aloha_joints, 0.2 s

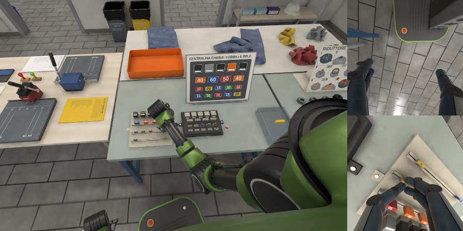R joints -14 11 89 -29 -90 -106, 545 -135 834, -4 16 -99, -48 87 16, 0, tips 0 -7 145, 12 8 147, -12 4 146. L joints 10 -38 111 -12 -108 -16, 129 254 720, 4 2 -100, -99 11 -4, 126, tips 0 75 145, 12 -74 147, -12 -74 147. Torso joints 662. Base. Head -21 56. Camera 98 -25 1655, 52 -20 -83, -35 -94 0
[0.176, -0.668, 1.929, -0.207, -1.892, -0.280, 1.00, 0.000, 0.075, 0.145, 0.012, -0.074, 0.147, -0.012, -0.074, 0.147, -0.249, 0.196, 1.549, -0.512, -1.563, -1.852, 0.00, 0.000, -0.007, 0.145, 0.012, 0.008, 0.147, -0.012, 0.004, 0.146, 0.662, 0.000, 0.000, 0.000, -0.360, 0.981]

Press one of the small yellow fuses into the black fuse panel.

[0.176, -0.668, 1.929, -0.207, -1.891, -0.280, 1.00, 0.000, 0.075, 0.145, 0.012, -0.074, 0.147, -0.012, -0.074, 0.147, -0.248, 0.195, 1.557, -0.512, -1.569, -1.856, 0.00, 0.000, 0.006, 0.138, 0.012, -0.005, 0.141, -0.012, -0.004, 0.141, 0.662, 0.000, 0.000, 0.000, -0.362, 0.982]
